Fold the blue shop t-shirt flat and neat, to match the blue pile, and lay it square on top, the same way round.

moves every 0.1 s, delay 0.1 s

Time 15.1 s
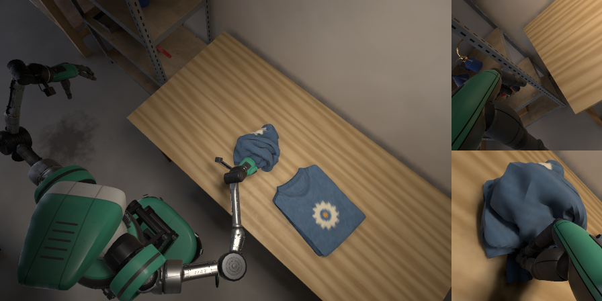C572 R528816328500600500568499574000t515550623i522551626m507551625r488547621l472549609e510760224 L361735389500600501433500426096t515512623i521394624m504394625r487393622l472396602e299747337

R500494500501500499500
R500496500501500499500i495474486
R500498500502500499500t505526484i497483492m498492495r499505501l499504500
R501499500502500499500t502508495i498492496m498496497r500505500l500504500
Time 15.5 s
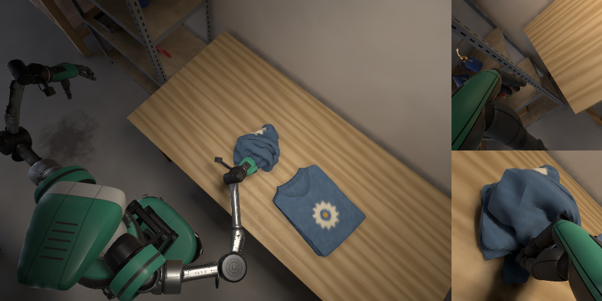C572 R528814328502600502568498574000t515550623i523551626m507551625r488547621l472549609e510759223 L361735389500600501433500426096t515512623i521394624m504394625r487393622l472396602e299747337

R501500499502500499500t501487501i499505499m498506499r500511501l501508500
R501500500501500499500t501491502i499501499m499502500r500504500l500504500
R501500500501500499500t501487503i499506500m499507501r500507500l499507500
Rt501486502i499510500m500510501r500509499l500509500
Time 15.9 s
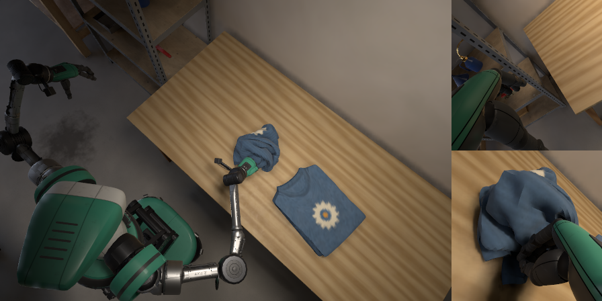C572 R529814328503600504567495574000t514543623i522554625m504555624r488556622l472556609e510759222 L361735389500600501433500426096t515512623i521394624m504394625r487393622l472396602e299747337

R501500500t500484500i500515500m500515500r500514500l500514500
Rt500483500i500517500m500516500r500516500l501517500
Rt500487500i500513500m500512500r500512500l501514500
Rm500507500r500508500
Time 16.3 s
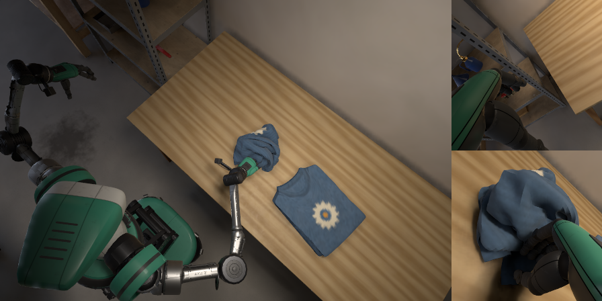C572 R529814328504600505567494574029t515525624i521569625m504569625r488569622l472570609e510759222 L361735389500600501433500426096t515512623i521394624m504394625r487393622l472396602e299747337

hold
R500501500l500501500
R500502500
R500504500
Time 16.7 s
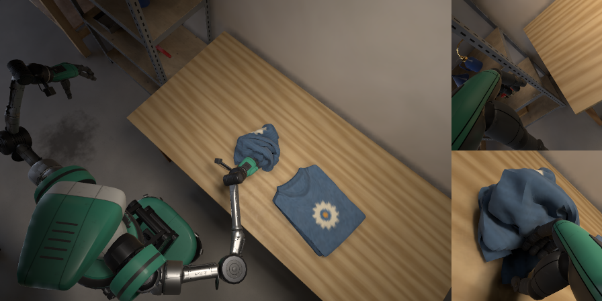C572 R529814328504600505567494574044t515517625i521576625m504576625r488577622l473578609e510759222 L361735389500600501433500426096t515512623i521394624m504394625r487393622l472396602e299747337

R500505500
R500505500
R500505500
R500505500
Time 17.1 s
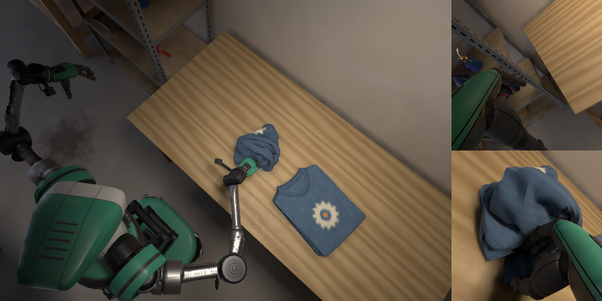C572 R529816328504600505567494574044t515517625i521576625m504576625r487577622l473579609e510760222 L361735389500600501433500426096t515512623i521394624m504394625r487393622l472396602e299747337

R499505500
R499504500
R500505499
R500507499
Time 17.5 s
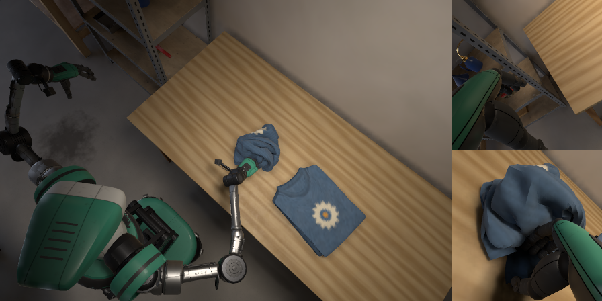C572 R529817328504600505567494574043t515518625i521576625m504576625r487577622l473579609e510761222 L361735389500600501433500426096t515512623i521394624m504394625r487393622l472396602e299747337

R500500500m500501500
hold
hold
hold
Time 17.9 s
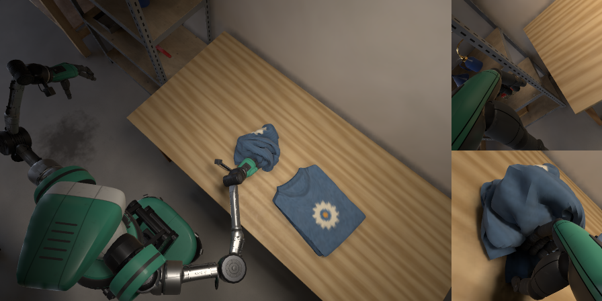C572 R529817328504600505567494574044t515518625i521576625m504576625r487577622l473579609e510761222 L361735389500600501433500426096t515512623i521394624m504394625r487393622l472396602e299747337

hold
Rt500499499m500501501
hold
R500501499m500500501
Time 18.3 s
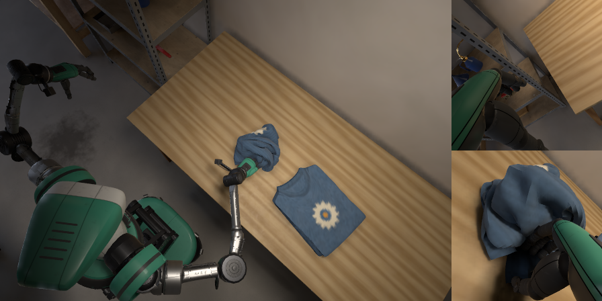C572 R529817328504600505567494574044t515517624i521576625m504577625r487577622l473579609e510761222 L361735389500600501433500426096t515512623i521394624m504394625r487393622l472396602e299747337

R500502499
R500503500
Rt500500501
R500503500i501500500
hold
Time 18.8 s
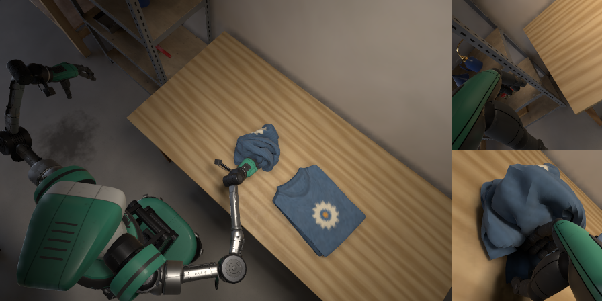C572 R529817328504600505567493574045t515517624i521576625m504576626r487577622l473579609e510761222 L360735389500600501433500426096t515512623i521394624m504394625r487393622l472396602e299747337

R500504500m500501500
hold
hold
Rt501501500
Ri499500500
hold
hold
hold
hold
Ri500501501
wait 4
Ri500500499m500500499
hold
hold
Rm500500501
Ri501500500
hold
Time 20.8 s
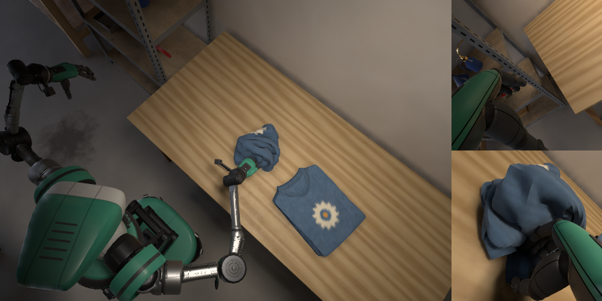C572 R529817328504600505567494574044t515517624i521576625m504576625r487577622l473579609e510761222 L360735389500600501433500426096t515512623i521394624m504394625r487393622l472396602e299747337

Rr500497500l500497500
R500503500t501511499i499495500m500498500r500494500l500495500
Rt502522496i499489499m500495499
Rt502529492i499485497m500492498r500496500l500497500
Rt502525491i500485496m500490498r500495500l500495500
R500503499t501510497i500492498m500492499r500494500l500494500
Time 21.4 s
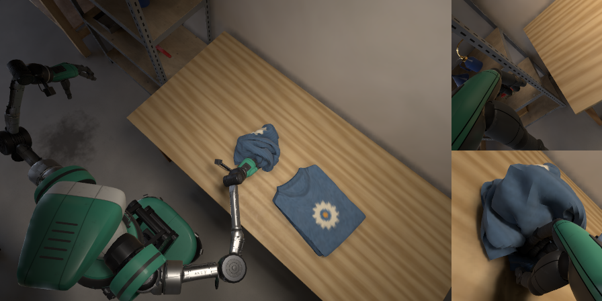C572 R529818329504600505567494574018t516537621i521566624m504572624r488571622l473574609e510761223 L361735389500600501433500426096t515512623i521394624m504394625r487393622l472396602e299747337

R500503499t499496503i500499501r500494500l500494500
Rt499492504i500500501m500498501r500495500l500495500
R500504499t499492503i500501501m500498501r500496500l500496500
Rt500493502r500496500l500496500
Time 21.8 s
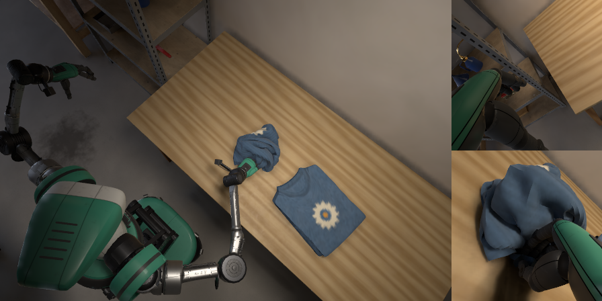C572 R529818329504600505567493574008t516541620i521561624m504566624r487565622l472567609e510761222 L360735389500600501433500426096t515512623i521394624m504394625r487393622l472396602e299747337

Rt500495502i500502501m500499501
Rt500495502i500502501
Ri500502501r500499500
Rt499496501i500504501m500501501r500503500l500503500
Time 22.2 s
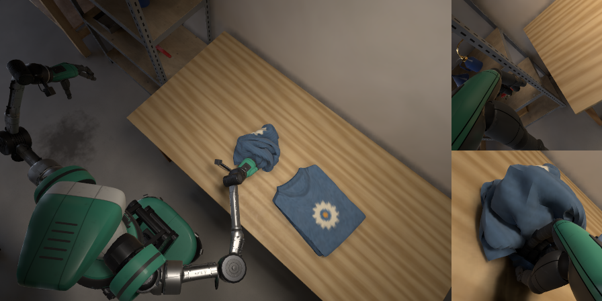C572 R529818329504600506567493574017t516532624i521562625m504566624r487562622l472563609e510761222 L360735389500600501433500426096t515512623i521394624m504394625r487393622l472396602e299747337

Rt499494501i500506501m500503501r500506500l500507500
Rt499493501r500507499l500508500
Rt500493501i500506501m500503501r500507500
Rt500493500m500503501r500504500
Ri501505500m500503501r500501500
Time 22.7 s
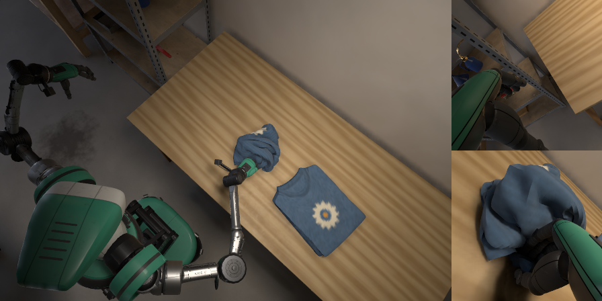C572 R529818329504600506567493574024t515528624i521566625m504567624r487568621l472571609e510761222 L360735389500600501433500426096t515512623i521394624m504394625r487393622l472396602e299747337

Rt500494500i501504500m500503501
R500504499t500501500i501500500m500502501r500496500l500496500
Rt501512498i500493499m500498500r500494500l500494500
Rt502525493i499486497m500495499
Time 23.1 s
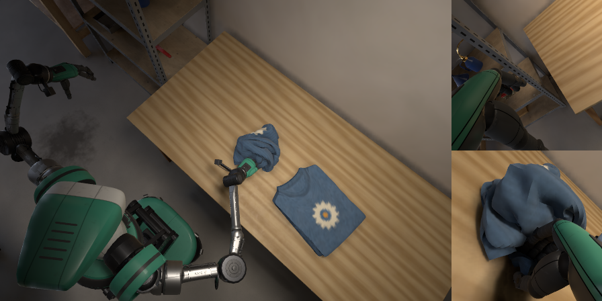C572 R529818328504600505567493574029t515524624i521569625m504568624r487569622l472570609e510761222 L360735389500600501433500426096t515512623i521394624m504394625r487393622l472396602e299747337

Rt504534486i499482494m500492497
Rt503529486i499483494m500491497r500497500l500498500
Rt502517492i499488496m500493499r500497500l500497500
R500504499t503521489i499484494m500492498r500497500
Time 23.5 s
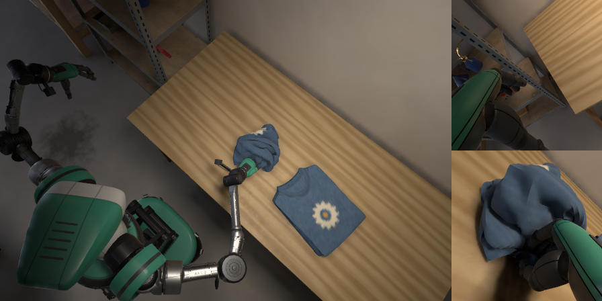C572 R529818329504600505567493574001t516545619i521559623m504564623r487563621l472565609e510761222 L361735389500600501433500426096t515512623i521394624m504394625r487393622l472396602e299747337

Rt503520489m501491498r500497500l500497500
R500504499t504524486i500480492m501490497r500497500l500497500
Rt504523487r500497500
Rt504527484i499478491m500489496r500497500l500498500
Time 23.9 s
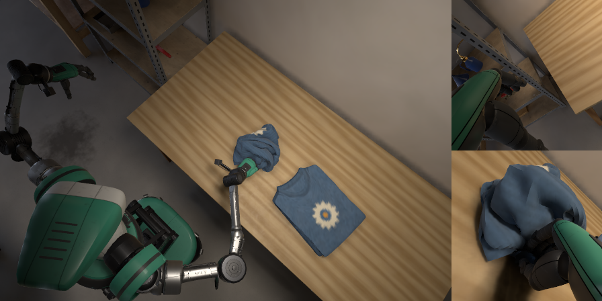C572 R529818329504600505567493574000t517546619i521560624m504562624r487560622l472561609e510761222 L360735389500600501433500426096t515512623i521394624m504394625r487393622l472396602e299747337

Rt504528483m500489496
Ri498477490m500488496r500497500l500498500
Rt504529482i499476490
Rm501488496l501498500
Ri498476489r500498500
Rt504530481i498475489m501487495r500497500l500498500
hold
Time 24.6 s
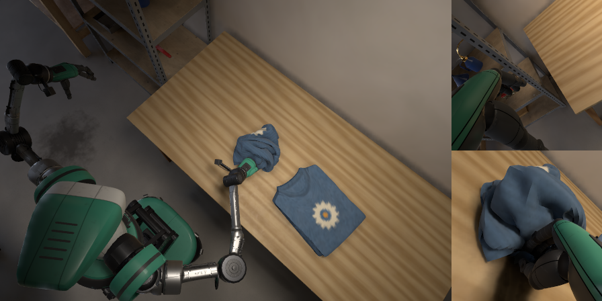C572 R529818329504600506567493574000t517546620i522559625m504560624r487557622l473557609e510761222 L360735389500600501433500426096t515512623i521394624m504394625r487393622l472396602e299747337

Rt504531481
hold
Ri497475488m501487495
Rt504532480r500498499l500499500
Ri497474488
hold
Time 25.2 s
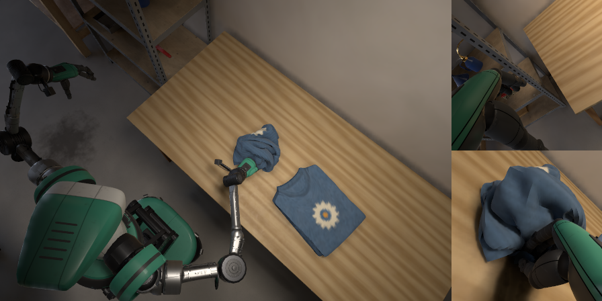C572 R529817329504600506567493574000t516546620i520560625m503559625r487555622l472555609e510761223 L360735389500600501433500426096t515512623i521394624m504394625r487393622l472396602e299747337

Rr501498500
R500504498m502487495
R499500498500500500500
R498493498 L501500500500501499500
R496483498501500499500t504533479i497473488m500486494l501499500 L501499499501502499500
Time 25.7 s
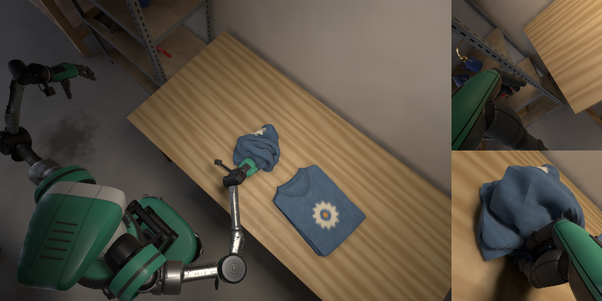C572 R529817328505600506567492574000t518546621i523559626m505559625r488553622l472555609e510761222 L361735389500600501433500426096t515512623i521394624m504394625r487393622l472396602e299747337

R495473498501500498500 L501499498502502499500
R494465499502500497500i497472487r500499500 L501500498502502498500
R493461499502500498500i499471487m501487494l500499500 L502500498502503498500
R492459500503500497500t505532479r500499500 L503500497502505497500
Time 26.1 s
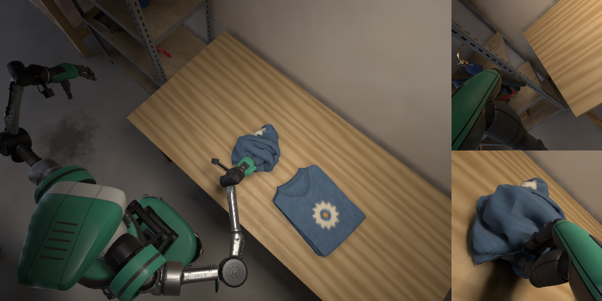C572 R527806328508599508567489573000t517547620i521560626m503557625r488552622l473554609e510758220 L361735389502600503431504428096t515512623i521394624m504394625r487393622l472396602e298748336

R492460501504499496500r500499500 L504501497502506496500
R490460503506498496500t505533479l500499500 L505501497503506495500
R488461505506497496500i499470486m501487493r500499500 L506500496503507494500
R487461506506497495500 L507500496503508494500
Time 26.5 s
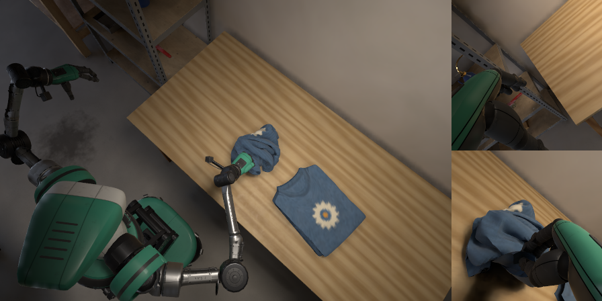C572 R523789329513598515565480574000t516547621i521560627m504557625r488551622l472553609e511753218 L363735388508599506425510434096t515512623i521394624m504394625r487393622l472396602e297750335

R486463507506497495500r500499500l500499500 L508501496503509494500
R484463509507497495500t505533478m502486493 L509501496503508494500
R483463510507497495500 L509501496504508494500
R482463511507497495500 L511501496504508494500
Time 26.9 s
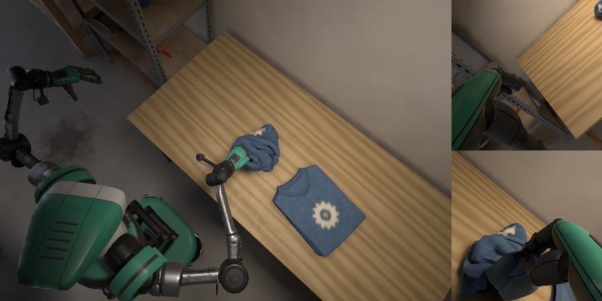C572 R517774332519595525560469574000t516548621i520561627m503557625r488550622l472552610e511750219 L367735386517598509419520444096t515512623i521394624m504394625r487393622l472396602e295752332

R483463511506497495500 L511502495503508494500
R483463511506497495500 L511501495503508494500
R484463511506497495500 L512502495503508493500
R485462510507496495500 L512502495503508493500
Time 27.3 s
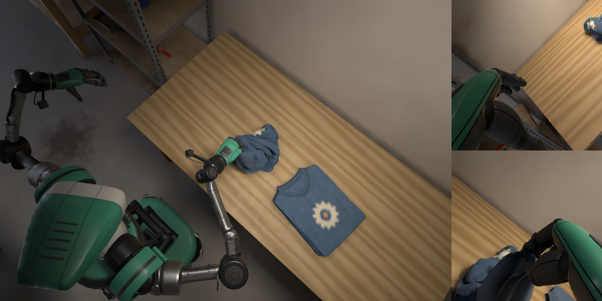C572 R510758337524591534554458573000t516548621i521561627m504557626r488550622l472552609e511746223 L372736385526596512415529456096t515512623i521394624m504394625r487393622l472396602e294754330

R486462509507496495500e498486509 L511502495503508494500
R487462508507497495500 L511501495503508494500
R489462508507497495500 L511501495503508494500
R491462506508497495500 L510502496503508494500
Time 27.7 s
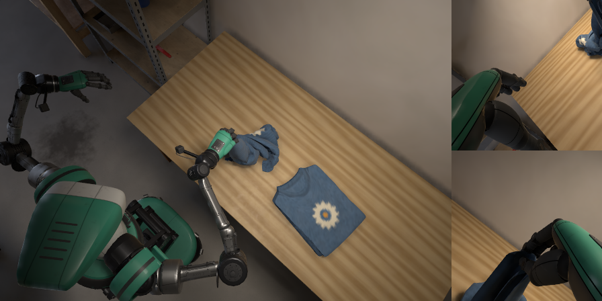C572 R505743341529585544547448571000t517548621i521561627m504557626r488550622l472552609e511741226 L378736383536592513414538467096t515512623i521394624m504394625r487393622l472396602e294756329

R493462505508497495500 L510502496502508494500
R494461504508498495500 L510502496501507493500
R495461504509498495500 L509502495500507493500
R495460504509497495500 L509502495500507494500
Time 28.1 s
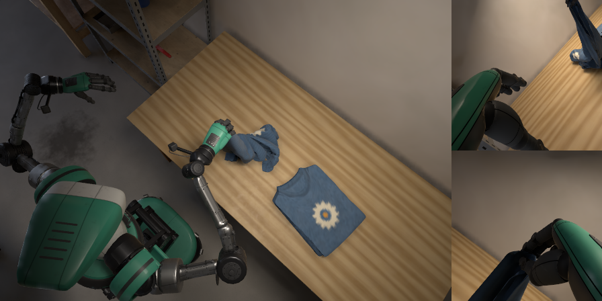C572 R502727344533578554541437566000t517548621i521561627m504557626r488550622l472552609e510737229 L382737381545588511414547478096t515512623i521394624m504394625r487393622l472396602e294758328

R495461504509497496500 L509502496500507494500
R495461504509498496500 L510503496500508493500
R496461505510498495500 L510503496500508493500
R496459505510498495500 L509503496500507494500e500500500
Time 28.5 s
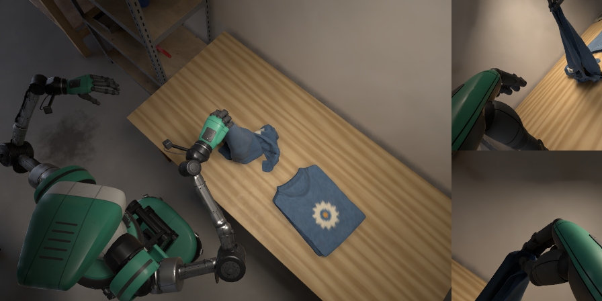C572 R500710346535568564535427559000t517548621i521561627m504557626r488550622l472552609e509734231 L387738379554584505417554487096t515512623i521394624m504394625r487393622l472396602e294760328

R496460505509497495500 L509502496500507494500e500499500
R497460504509497495500i499468485 L510503496500507493500
R497459504510497495500 L510503496500507493500
R498461504509498496500 L509504496500507494500
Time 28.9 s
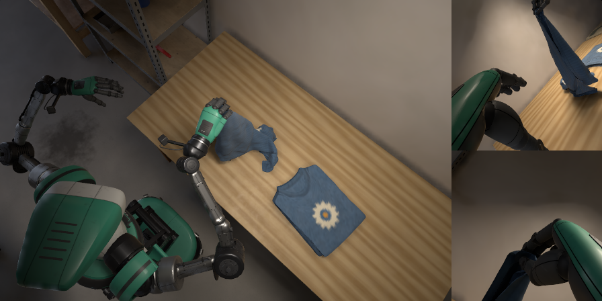C572 R499693348537557574527418550000t517549620i521562627m504557626r488550622l472552609e508730233 L391739377562579500421562496096t515512623i521394624m504394625r487393622l472396602e294760328

R499460504509498495500 L509503496500507494500
R499459504510498495500 L510503495500507494500
R500459504510498495500 L510503495500507493500
R500459503509497495500 L510503495500507493500
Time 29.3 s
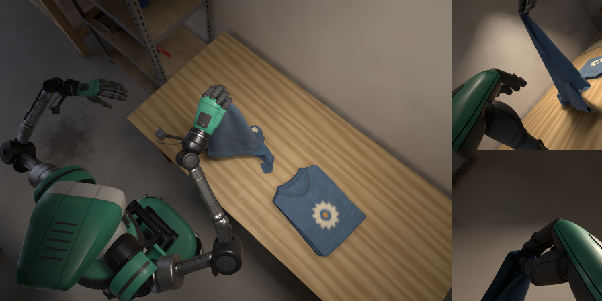C572 R499676351538544581520410539000t517549620i521562627m504557626r488550622l472552609e506726236 L395740375568573493427568504096t515512623i521394624m504394625r487393622l472396602e295761330

R501459503509497495500r500499500 L509504496500507494500
R501462503509498496500 L509503496500507494500
R502467503508498496500 L508503497500506495500
R501475502506498497500 L506503497500504496500
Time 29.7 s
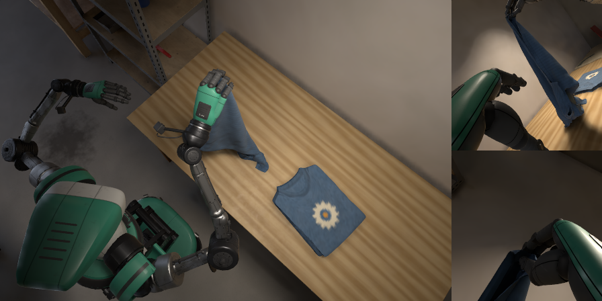C572 R499660352537532587513405529000t517549620i521562627m504557626r488549622l472552609e503722240 L400741373573567486434575511096t515512623i521394624m504394625r487393622l472396602e296761331

R501481501505499498500 L504501497500503497500e503504503
R500490500 L502500498
hold
hold
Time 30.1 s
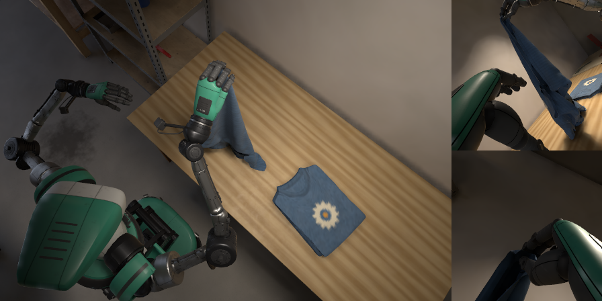C572 R499654353537527589511404525000t517549620i521562627m504557626r488549622l472552609e501720242 L401742373575564483437577513096t515512623i521394624m504394625r487393622l472396602e297762333

R500499499
hold
hold
hold
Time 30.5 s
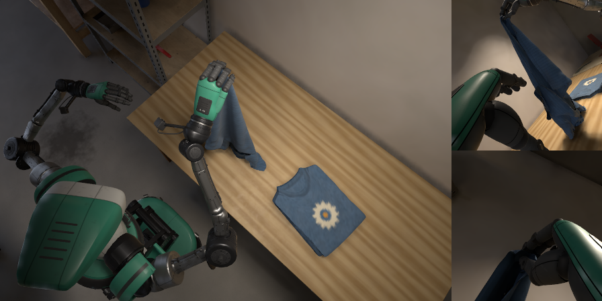C572 R499653353537527589511404524000t517549620i521562627m504557626r488549622l472552609e501720242 L401742373575564483437577513096t515512623i521394624m504394625r487393622l472396602e297762333

hold
hold
hold
hold
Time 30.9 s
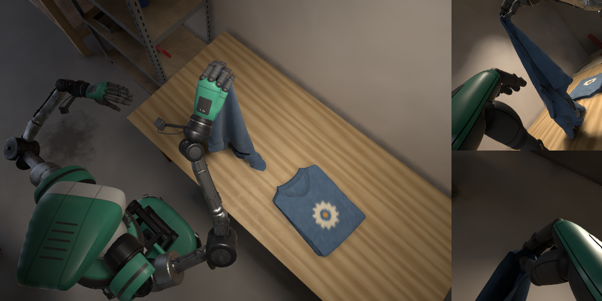C572 R499653353537527589511404524000t517549620i521562627m504557626r488549622l472552609e501720242 L401742373575564483437577513096t515512623i521394624m504394625r487393622l472396602e297762333

hold
hold
hold
hold
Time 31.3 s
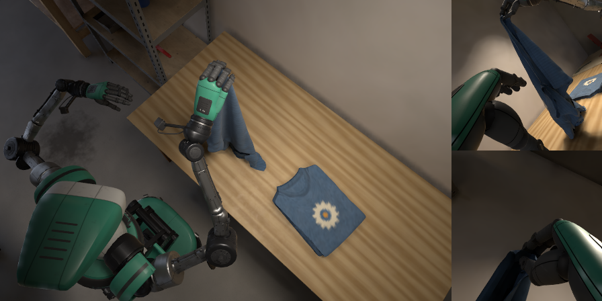C572 R500653353537527589511404524000t517549620i521562627m504557626r488549622l472552609e501720242 L401742373575564483437577513096t515512623i521394624m504394625r487393622l472396602e297762333

hold
hold
hold
hold
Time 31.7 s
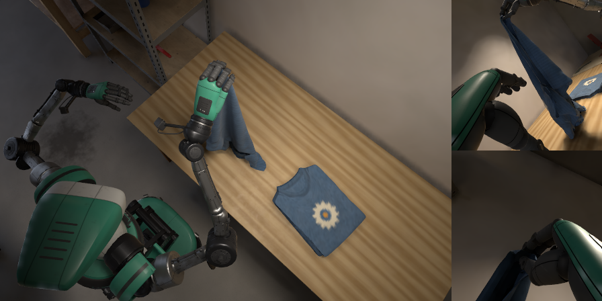C572 R500653353537527589511404524000t517549620i521562627m504557626r488549622l472552609e501720242 L401742373575564483437577513096t515512623i521394624m504394625r487393622l472396602e297762333

hold
hold
hold
hold
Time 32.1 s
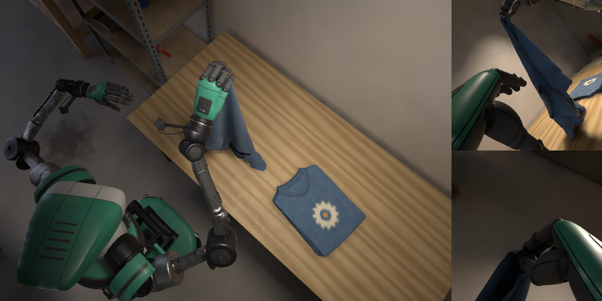C572 R500653353537527589511404524000t517549620i521562627m504557626r488549622l472552609e501720242 L401742373575564483437577513096t515512623i521394624m504394625r487393622l472396602e297762333

hold
hold
hold
hold
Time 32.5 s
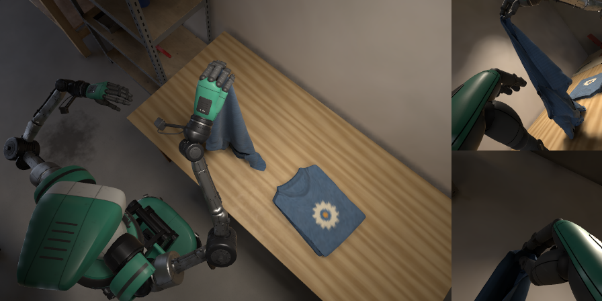C572 R500653353537527589511404524000t517549620i521562627m504557626r488549622l472552609e501720242 L401742373575564483437577513096t515512623i521394624m504394625r487393622l472396602e297762333

hold
hold
hold
hold
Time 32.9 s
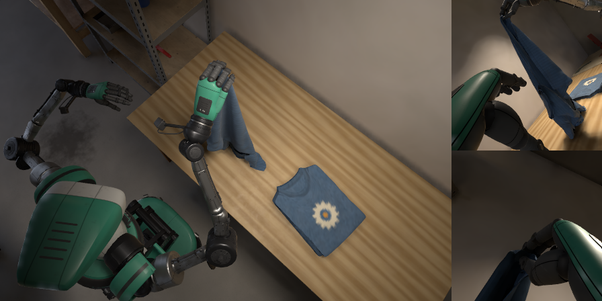C572 R499653353537527589511404524000t517549620i521562627m504557626r488549622l472552609e501720242 L401742373575564483437577513096t515512623i521394624m504394625r487393622l472396602e297762333

hold
hold
hold
hold
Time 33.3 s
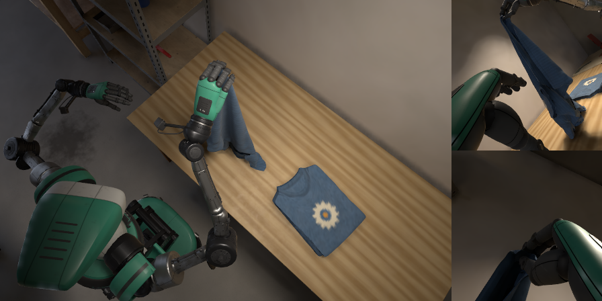C572 R500653353537527589511404524000t517549620i521562627m504557626r488549622l472552609e501720242 L401742373575564483437577513096t515512623i521394624m504394625r487393622l472396602e297762333

hold
hold
hold
hold
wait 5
